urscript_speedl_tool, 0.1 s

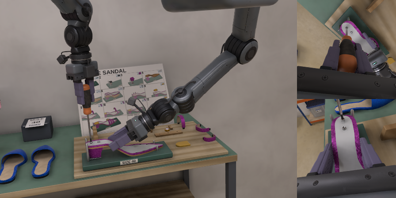R -153 426 1056, -88 45 -15, -17 0 99, 55. L -226 261 1042, 0 100 0, 68 0 73, 30. Base. Camera 504, -2 25 97, 100 7 0

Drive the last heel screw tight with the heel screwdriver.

speedl(in_tool([0.000, 0.000, 0.000, 0.00, 0.00, 0.00]), a=5) # right
rq_move(120) # right
speedl(in_tool([0.006, -0.002, 0.000, -0.01, -0.03, 2.00]), a=5) # left
rq_move(195) # left
set_base([0.000, 0.000, 0.00])
